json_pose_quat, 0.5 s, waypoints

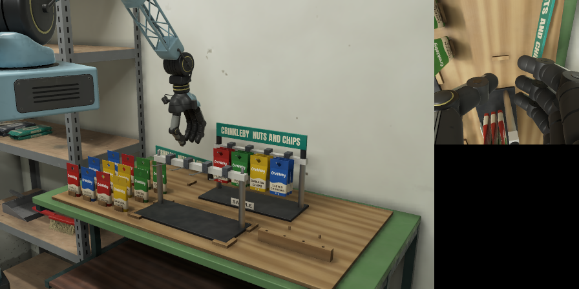R 748 425 189, 11 1 -99, 98 17 11, 23, tips 0 -24 175, 30 23 178, 0 23 178, -30 23 178. Camera -186 -925 614, 60 75 -26, 78 -62 0
{"arm": {"position": [0.748, 0.425, 0.189], "rotation": [0.040, 0.643, 0.764, 0.042], "gripper": 0.023, "thumb": [0.000, -0.024, 0.175], "index": [0.030, 0.023, 0.178], "middle": [0.000, 0.023, 0.178], "ring": [-0.030, 0.023, 0.178]}}

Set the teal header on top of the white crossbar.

{"arm": {"position": [0.815, 0.559, 0.135], "rotation": [0.042, 0.656, 0.752, 0.047], "gripper": 0.024, "thumb": [0.000, -0.025, 0.175], "index": [0.030, 0.023, 0.179], "middle": [0.000, 0.023, 0.179]}}
